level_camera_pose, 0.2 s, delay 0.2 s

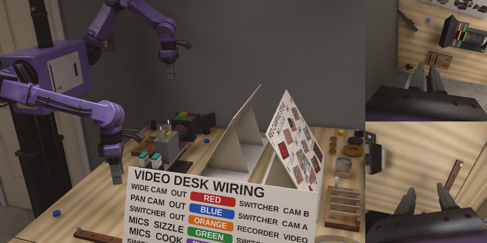R -251 590 1042, 0 100 0, 7 0 -100, 51. L -82 433 1631, 0 100 0, -37 0 -93, 15. Base. Camera 755, -3 37 93, 100 8 0
R437647510500600500507500400051 L479608658500600500463500407015 B500500500

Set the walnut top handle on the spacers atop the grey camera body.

R425658487500600499467499406051
